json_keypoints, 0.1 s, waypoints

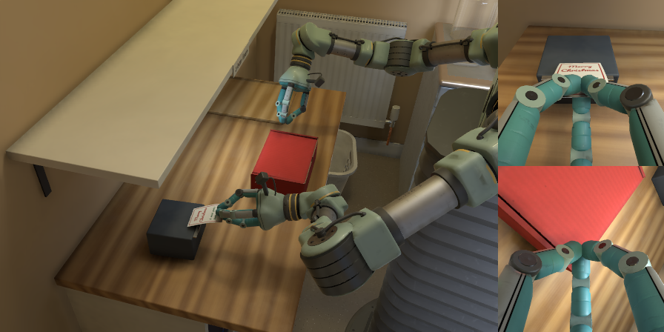R 586 -70 129, -5 66 -75, 83 44 33, 0, tips 0 -7 146, 6 5 147, -7 4 147. L 562 326 114, 92 29 -26, 39 -79 48, 0, tips 0 7 146, 6 -3 147, -8 -4 147. Base. Camera 151 979 886, 36 -68 -64, -88 -47 1
{"right": {"points": [592.8, -150.2, 218.4, 577.8, -74.9, 125.6, 594.5, -66.1, 132.3], "thumb": [0.0, -6.9, 146.5], "index": [6.2, 4.5, 147.2], "middle": [-7.0, 4.0, 146.9]}, "left": {"points": [451.2, 290.6, 145.1, 565.5, 318.1, 119.0, 557.7, 333.8, 109.3], "thumb": [0.0, 6.8, 146.5], "index": [5.6, -3.2, 147.1], "middle": [-8.1, -4.1, 146.9]}, "base": [0.0, 0.0, 0.000]}

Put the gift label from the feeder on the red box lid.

{"right": {"points": [591.6, -150.7, 218.0, 577.0, -75.8, 124.8, 594.2, -66.7, 131.7], "thumb": [0.0, -3.5, 144.7], "index": [1.1, 2.5, 144.5], "middle": [-1.4, 1.1, 143.4]}, "left": {"points": [412.9, 213.3, 164.8, 527.3, 241.0, 139.0, 519.5, 256.7, 129.3], "thumb": [0.0, -2.2, 141.7], "index": [-7.4, 3.7, 139.2], "middle": [3.9, 1.8, 139.9]}, "base": [0.0, 0.2, 0.000]}
